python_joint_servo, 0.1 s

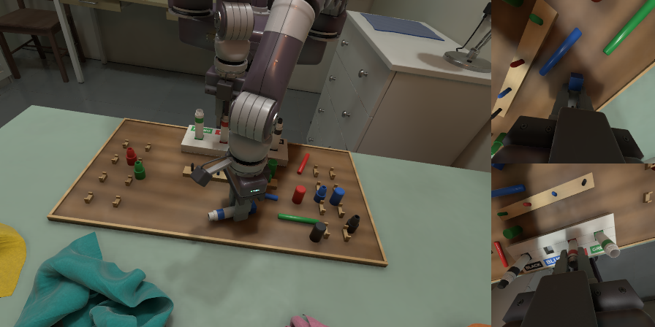R joints -28 40 5 117 0 18 34, 375 -20 98, 0 0 -100, -9 -100 0, 20. L joints -15 78 -7 64 0 45 133, 578 48 21, 1 0 -100, 88 47 0, 20. Torso joints 713. Base. Camera 941 51 465, -75 -1 -66, -12 99 12
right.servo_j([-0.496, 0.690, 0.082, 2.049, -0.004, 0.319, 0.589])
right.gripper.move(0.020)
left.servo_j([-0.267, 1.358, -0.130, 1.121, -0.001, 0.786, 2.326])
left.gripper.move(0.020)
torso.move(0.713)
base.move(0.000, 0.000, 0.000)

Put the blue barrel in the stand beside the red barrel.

right.servo_j([-0.496, 0.689, 0.082, 2.050, -0.003, 0.320, 0.588])
right.gripper.move(0.034)
left.gripper.move(0.000)
